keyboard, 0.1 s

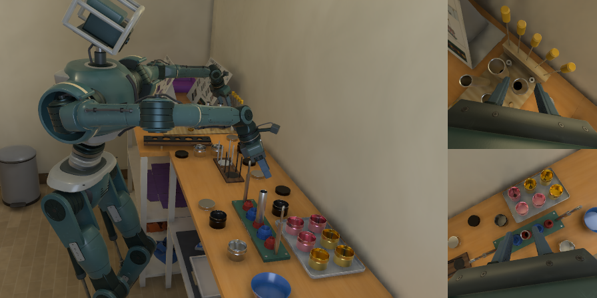R 194 599 1171, 51 86 1, 2 0 -100, 40. L 69 675 2066, 35 87 36, 71 1 -70, 52. Base. Camera 830, 4 41 91, 100 -9 0

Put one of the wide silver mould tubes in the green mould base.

-
